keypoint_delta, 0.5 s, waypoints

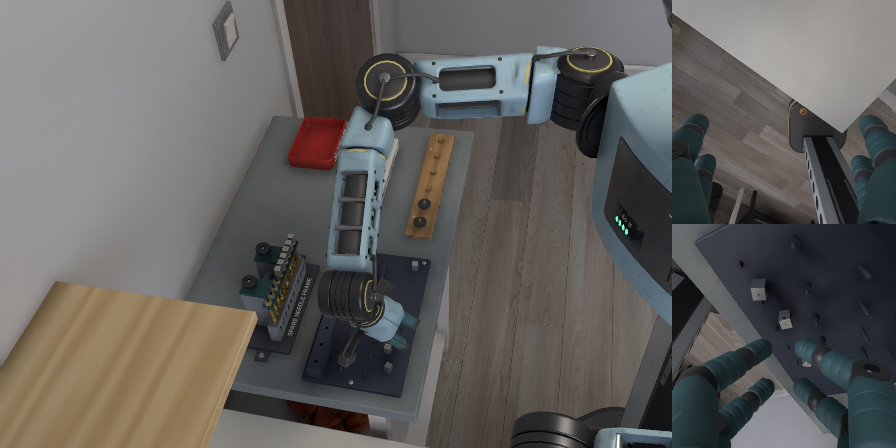R -22 1017 706, 25 90 36, -82 0 57, 17, tips 18 -16 131, 19 16 131, -19 16 131, -19 -16 131. L 104 787 252, 0 100 0, -35 0 94, 112, tips 19 66 131, 19 -66 131, -19 -66 131, -19 66 131. Base. Camera 1072, -8 73 68, 99 11 0

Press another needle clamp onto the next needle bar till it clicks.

R482500526520499412571499443t500500500i500500499m500500500r500500500 L500500500499500500499500500 B500500500
